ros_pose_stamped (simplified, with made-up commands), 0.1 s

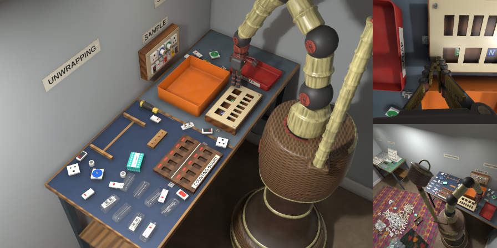R 365 -318 63, 0 0 -100, 30 95 0, 7. Base. Camera 248 1228 1474, 16 -64 -75, -97 -24 0
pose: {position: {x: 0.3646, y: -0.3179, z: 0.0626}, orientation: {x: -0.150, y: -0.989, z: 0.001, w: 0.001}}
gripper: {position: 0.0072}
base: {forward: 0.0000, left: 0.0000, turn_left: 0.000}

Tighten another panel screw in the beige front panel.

pose: {position: {x: 0.3686, y: -0.3148, z: 0.0620}, orientation: {x: -0.417, y: -0.909, z: 0.001, w: 0.002}}
gripper: {position: 0.0003}
base: {forward: 0.0000, left: -0.0002, turn_left: 0.000}
